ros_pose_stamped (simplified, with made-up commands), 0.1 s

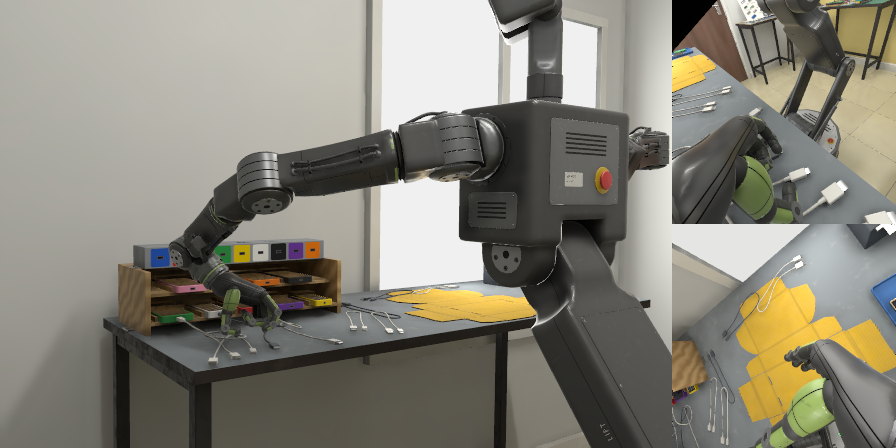R 470 -418 270, -4 91 -42, 55 -33 -77, 96, tips 15 -12 123, 21 106 124, 4 106 125, -13 107 122, -28 104 102. L 366 414 30, -45 11 -88, 36 93 -7, 25, tips 16 -18 107, 17 -72 108, 7 -43 75, -10 -40 66, -21 -40 59. Base. Camera -733 999 303, 81 -58 -5, -58 -82 1
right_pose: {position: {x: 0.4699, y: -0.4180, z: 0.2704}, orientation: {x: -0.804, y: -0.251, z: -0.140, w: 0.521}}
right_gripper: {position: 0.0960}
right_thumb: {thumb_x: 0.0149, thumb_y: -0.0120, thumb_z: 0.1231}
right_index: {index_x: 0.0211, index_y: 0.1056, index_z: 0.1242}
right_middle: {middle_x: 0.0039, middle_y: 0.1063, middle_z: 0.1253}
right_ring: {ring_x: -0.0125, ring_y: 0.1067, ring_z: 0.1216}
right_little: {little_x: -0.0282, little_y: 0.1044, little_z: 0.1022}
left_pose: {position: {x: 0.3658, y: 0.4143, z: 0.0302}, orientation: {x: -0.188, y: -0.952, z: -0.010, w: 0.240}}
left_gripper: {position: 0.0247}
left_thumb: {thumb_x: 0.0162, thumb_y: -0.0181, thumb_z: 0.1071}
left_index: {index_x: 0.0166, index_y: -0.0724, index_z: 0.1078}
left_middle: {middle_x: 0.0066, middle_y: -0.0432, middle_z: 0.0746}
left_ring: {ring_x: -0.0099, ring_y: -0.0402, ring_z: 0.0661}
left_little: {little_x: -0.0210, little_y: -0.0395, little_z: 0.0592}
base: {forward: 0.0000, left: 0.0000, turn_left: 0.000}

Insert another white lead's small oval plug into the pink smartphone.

right_pose: {position: {x: 0.4700, y: -0.4178, z: 0.2704}, orientation: {x: -0.804, y: -0.251, z: -0.140, w: 0.520}}
left_pose: {position: {x: 0.3723, y: 0.4150, z: 0.0236}, orientation: {x: -0.180, y: -0.955, z: -0.042, w: 0.233}}
left_gripper: {position: 0.0175}
left_thumb: {thumb_x: 0.0168, thumb_y: -0.0247, thumb_z: 0.1067}
left_index: {index_x: 0.0168, index_y: -0.0683, index_z: 0.1077}
left_middle: {middle_x: 0.0066, middle_y: -0.0433, middle_z: 0.0747}
left_ring: {ring_x: -0.0100, ring_y: -0.0402, ring_z: 0.0653}
left_little: {little_x: -0.0215, little_y: -0.0395, little_z: 0.0587}
base: {forward: 0.0001, left: -0.0001, turn_left: 0.000}
